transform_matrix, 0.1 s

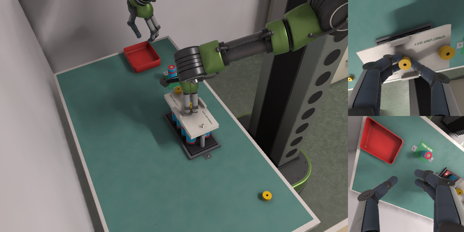R 363 -285 904, 0 0 -100, -58 82 0, 35, tips 0 -26 145, 12 26 146, -12 26 146. L 345 31 833, 0 1 -100, -36 -93 -1, 17, tips 0 17 144, 12 -17 146, -12 -17 146. Base. Camera 635 619 1557, -24 -60 -76, -90 43 -6
right matrix: -0.817 -0.576 0.000 0.363 -0.576 0.817 0.000 -0.285 0.000 0.000 -1.000 0.904; gripper: 0.035; thumb: 0.000 -0.026 0.145; index: 0.012 0.026 0.146; middle: -0.012 0.026 0.146
left matrix: 0.933 -0.361 -0.002 0.345 -0.361 -0.933 0.012 0.031 -0.006 -0.010 -1.000 0.833; gripper: 0.017; thumb: 0.000 0.017 0.144; index: 0.012 -0.017 0.146; middle: -0.012 -0.017 0.146
base: 0.000 0.000 0.000

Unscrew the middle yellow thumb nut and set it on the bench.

right matrix: -0.817 -0.576 0.001 0.363 -0.576 0.817 0.000 -0.285 -0.001 0.000 -1.000 0.904; thumb: 0.000 -0.027 0.145
left matrix: 0.953 0.303 -0.003 0.346 0.303 -0.953 -0.001 0.031 -0.003 0.000 -1.000 0.834; gripper: 0.002; thumb: 0.000 0.010 0.142; index: 0.012 -0.012 0.145; middle: -0.012 -0.011 0.144
